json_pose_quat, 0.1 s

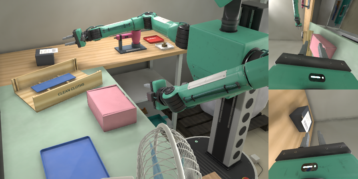R 545 -867 135, 79 -56 -24, 21 -12 97, 30. L 512 2 174, -13 -93 -34, 3 34 -94, 37. Base. Camera 1077 761 733, -47 -72 -50, -84 55 -1
{"right": {"position": [0.545, -0.867, 0.135], "rotation": [0.549, 0.695, 0.371, 0.279], "gripper": 0.030}, "left": {"position": [0.512, 0.002, 0.174], "rotation": [0.043, -0.049, -0.817, 0.573], "gripper": 0.037}, "base": [0.000, 0.000, 0.000]}

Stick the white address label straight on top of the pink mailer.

{"right": {"position": [0.548, -0.867, 0.131]}}
